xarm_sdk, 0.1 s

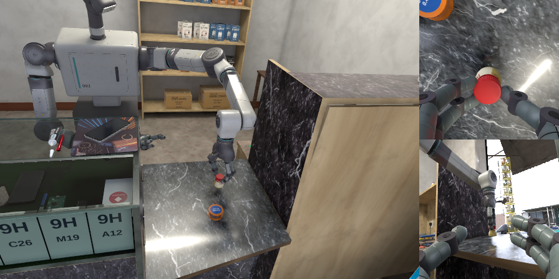R 403 243 59, 71 55 44, 62 -78 -1, 52, tips 0 -36 145, 12 34 146, -12 34 146. L 689 466 66, 1 0 -100, -83 -56 -1, 23, tips 0 20 145, 12 -22 146, -12 -18 146. Camera 1473 184 721, -82 24 -51, 22 97 9
right.set_servo_cartesian([402.9, 243.3, 58.8, -1.8, -63.8, -140.1])
right.set_gripper_position(353)
right.move_thumb(0.0, -35.6, 145.2)
right.move_index(11.5, 34.2, 146.3)
right.move_middle(-11.5, 33.7, 146.2)
left.set_servo_cartesian([688.8, 465.6, 66.5, -179.6, -0.2, -56.2])
left.set_gripper_position(154)
left.move_thumb(0.0, 20.1, 145.5)
left.move_index(11.5, -21.6, 146.2)
left.move_middle(-11.5, -18.0, 146.1)

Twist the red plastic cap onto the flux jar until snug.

right.set_servo_cartesian([403.3, 243.4, 58.5, -1.8, -63.8, -140.1])
right.set_gripper_position(357)
right.move_thumb(0.0, -36.2, 145.4)
right.move_index(11.5, 34.9, 146.2)
right.move_middle(-11.5, 34.0, 146.2)
left.set_servo_cartesian([689.0, 466.0, 65.0, -179.6, -0.3, -56.2])
left.set_gripper_position(50)
left.move_thumb(0.0, 10.7, 142.2)
left.move_index(11.5, -10.5, 143.3)
left.move_middle(-11.5, -15.5, 145.2)
